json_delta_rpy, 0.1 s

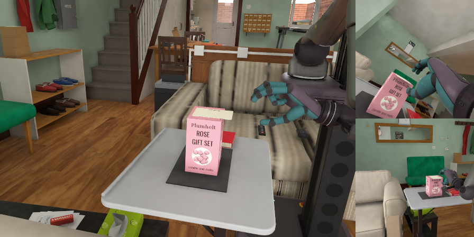R 247 463 487, 91 0 -42, 42 0 91, 50, tips 15 14 124, 23 79 125, 6 79 125, -10 40 66, -21 39 59. Camera 299 1162 698, 21 -92 -34, -97 -23 2

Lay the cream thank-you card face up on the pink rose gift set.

{"arm": {"position": {"x": -4.8, "y": 0.1, "z": 2.2}, "rotation": {"roll": 0.0, "pitch": 2.2, "yaw": 0.0}}}
